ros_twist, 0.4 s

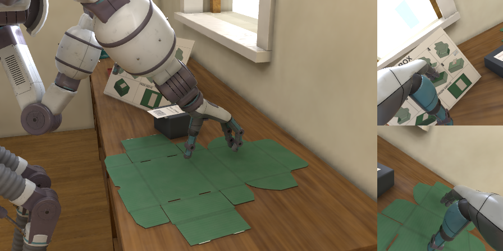R 523 -573 50, 2 8 -100, 100 -8 2, 118, tips 21 -11 153, 30 127 154, 6 127 154. L 508 -26 160, 0 0 -100, -100 0 0, 119, tips 21 14 152, 30 -130 154, 6 -130 154. Base. Camera -6 -1443 535, 43 82 -38, 88 -47 -1

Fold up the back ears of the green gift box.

right_twist: {linear: {x: 0.074, y: 0.202, z: 0.020}, angular: {x: 0.15, y: -0.03, z: 0.05}}
right_gripper: {position: 0.117}
right_thumb: {thumb_x: 0.000, thumb_y: 0.000, thumb_z: 0.000}
right_index: {index_x: 0.000, index_y: 0.000, index_z: 0.000}
right_middle: {middle_x: 0.000, middle_y: 0.000, middle_z: 0.000}
left_twist: {linear: {x: 0.000, y: 0.000, z: 0.000}, angular: {x: 0.00, y: 0.00, z: 0.00}}
left_gripper: {position: 0.119}
left_thumb: {thumb_x: 0.000, thumb_y: 0.000, thumb_z: 0.000}
left_index: {index_x: 0.000, index_y: 0.000, index_z: 0.000}
left_middle: {middle_x: 0.000, middle_y: 0.000, middle_z: 0.000}
cmd_vel: {linear: {x: 0.000, y: 0.000}, angular: {z: 0.000}}
